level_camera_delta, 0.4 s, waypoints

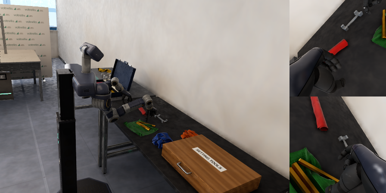R 109 880 1823, 1 100 0, 41 0 91, 52, tips 15 -2 125, 15 87 122, 6 43 74, -10 40 66, -21 39 60. L -104 837 2006, 0 100 0, -96 0 -29, 26, tips 15 -26 124, 21 -67 125, 4 -68 125, -13 -68 121, -28 -69 109. Base. Camera 1799, 3 35 94, 100 -8 0

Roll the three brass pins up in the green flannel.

R497510501501499501476t500518482i501482486m500500500l500500500 L500500500500500500499t500500500i500500500m500500500r500499501l500500500 B500500500
